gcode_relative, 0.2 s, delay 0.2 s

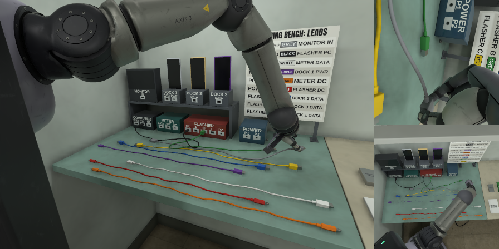R 227 -699 56, -7 -66 -75, 100 -10 0, 8, tips 13 24 104, 13 52 105, 6 38 52, -8 36 47. Base. Camera -330 -268 362, 94 -13 -33, -16 -99 -5

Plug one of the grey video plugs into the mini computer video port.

G91 G1 X10.5 Y7.4 Z5.4 A0.3 B0.3 C7.8 S0.0
